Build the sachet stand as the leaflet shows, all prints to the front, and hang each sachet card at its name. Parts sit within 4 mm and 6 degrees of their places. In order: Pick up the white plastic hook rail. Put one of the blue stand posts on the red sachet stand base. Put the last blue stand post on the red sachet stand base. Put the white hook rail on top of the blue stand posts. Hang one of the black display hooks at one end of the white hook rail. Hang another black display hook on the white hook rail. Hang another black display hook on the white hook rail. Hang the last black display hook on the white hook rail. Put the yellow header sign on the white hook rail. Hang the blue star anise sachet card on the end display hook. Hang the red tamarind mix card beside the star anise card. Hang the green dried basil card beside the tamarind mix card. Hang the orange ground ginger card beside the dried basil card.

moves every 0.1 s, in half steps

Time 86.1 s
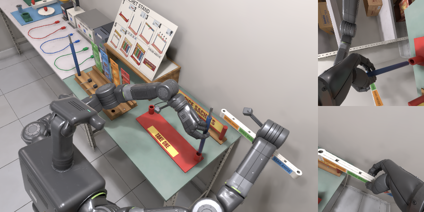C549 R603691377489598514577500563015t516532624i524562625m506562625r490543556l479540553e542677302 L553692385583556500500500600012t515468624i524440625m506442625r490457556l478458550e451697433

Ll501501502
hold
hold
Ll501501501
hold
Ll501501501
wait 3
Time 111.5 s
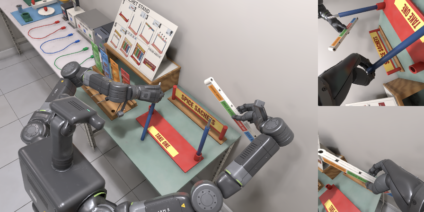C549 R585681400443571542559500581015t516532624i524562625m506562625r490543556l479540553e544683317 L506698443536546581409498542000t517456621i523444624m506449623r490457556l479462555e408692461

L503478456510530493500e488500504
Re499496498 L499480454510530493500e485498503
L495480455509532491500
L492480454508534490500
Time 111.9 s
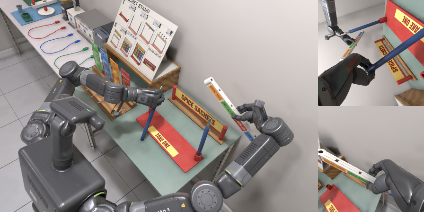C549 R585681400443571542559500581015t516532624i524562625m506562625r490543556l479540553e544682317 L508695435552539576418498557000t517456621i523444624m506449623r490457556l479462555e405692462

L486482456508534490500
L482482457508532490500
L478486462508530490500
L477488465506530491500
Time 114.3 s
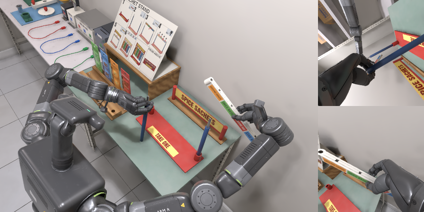C549 R585681400443571542559500581015t516532624i524562625m506562625r490543556l479540553e543682317 L499688416590520539460502592000t517456621i523444623m506449623r490457556l479462555e387698465

L488498494504500495500
L487496492
L487498492502500496500
L487496492504500495500
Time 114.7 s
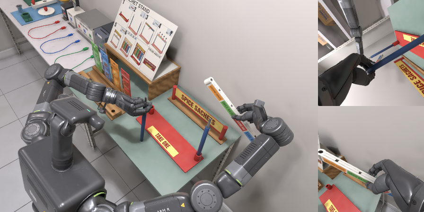C549 R585681400443571542559500581015t516532624i524562625m506562625r490543556l479540553e543682317 L497688415590517539460501592000t517456621i523444623m506449623r490457556l479462555e386699465

L488498494504500495500
L488498494504500495500
L491498494
L491498494502500496500
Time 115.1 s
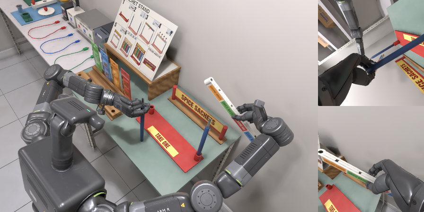C549 R585681400443571542559500581015t516532624i524562625m506562625r490543556l479540553e543682317 L495688414591513540460500592000t517456621i523444623m506449623r490457556l479462555e385700465

L492498496
L492498496
L494498499502500499500
L496498498
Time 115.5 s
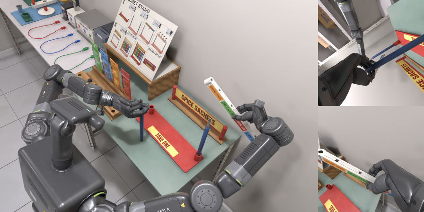C549 R585681400443571542559500581015t516532624i524562625m506562625r490543556l479540553e543682317 L494688413591511540460500592000t517456621i523444623m506449623r490457556l479462555e384701465

hold
hold
Lt498514503i501492502m500487502r500503510l500499503
Lt498520503i501486502m500481502
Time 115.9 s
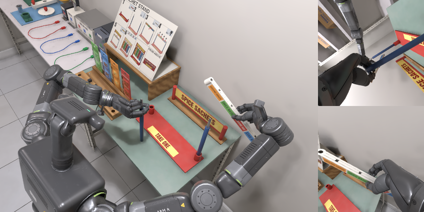C549 R585681400443571542559500581015t516532624i524562625m506562625r490543556l479540553e543682317 L494688413591511540460500592005t516462623i524440625m506443624r490459561l478462557e384701465

Lt498522503i500484502m500480502
Lr500500502l501500501
L498498497i500495500l501499501
L497498495m500498500
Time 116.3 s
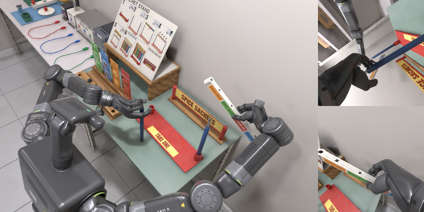C549 R585681400443571542559500581015t516532624i524562625m506562625r490543556l479540553e543682317 L494688413591511540460500592036t515479625i523427626m506427625r490460566l479461559e385701465

L494498492
L493498493
L491498491498500501500
L491500491498500504500
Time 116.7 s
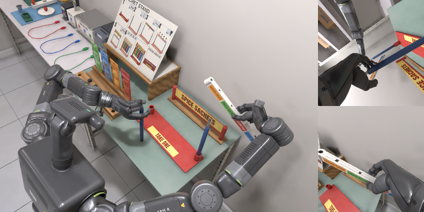C549 R585681400443571542559500581015t516532624i524562625m506562625r490543556l479540553e543682317 L493688411591512540460500592038t515480625i524427626m506427625r490460566l479461559e385701465

L489502491497500510500
L489508491493500515500e496476498
L487512492491500519500
L488516494489500522500
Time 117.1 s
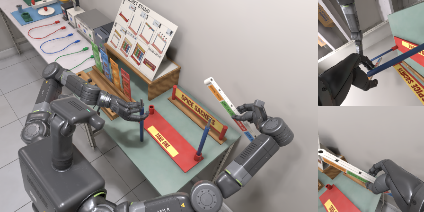C549 R585681400443571542559500581015t516532624i524562625m506562625r490543556l479540553e543682317 L492690410590521539460500592038t515480625i524427626m506427625r490460566l479461559e384697464

L487520495488500525500
L487524495488500528500
L489526495488500528500
L492524496488500528500
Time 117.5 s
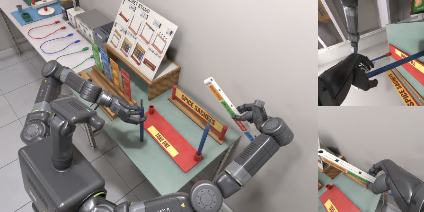C549 R585681400443571542559500581015t516532624i524562625m506562625r490543556l479540553e543682317 L489696409583542536460500592038t515480625i524427626m506427625r490460566l479461559e384694464

L493522497488500525500
L494516499491500521500
L497512500494500516500
L497506500497500510500
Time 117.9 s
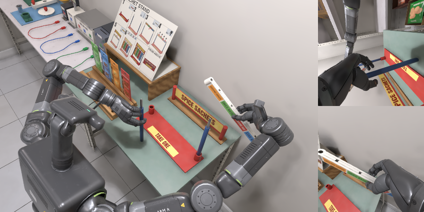C549 R585681400443571542559500581015t516532624i524562625m506562625r490543556l479540553e543682317 L489700409577554534460500592038t515480625i524427626m506427625r490460566l479461559e386692464

hold
L497498500498500501500
hold
hold
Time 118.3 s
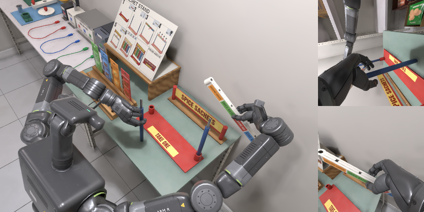C549 R585681400443571542559500581015t516532624i524562625m506562625r490543556l479540553e543682317 L489701409576556533460500592038t515480625i524427626m506427625r490460566l479461559e387692464

hold
hold
hold
hold
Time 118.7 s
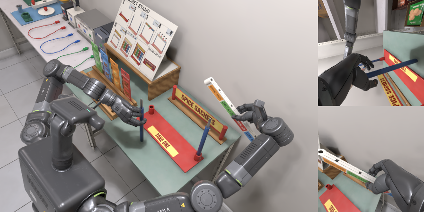C549 R585681400443571542559500581015t516532624i524562625m506562625r490543556l479540553e543682317 L489701409576556533460500592038t515480625i524427626m506427625r490460566l479461559e387692464

hold
hold
hold
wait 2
Lt500496500i500502500m500502500
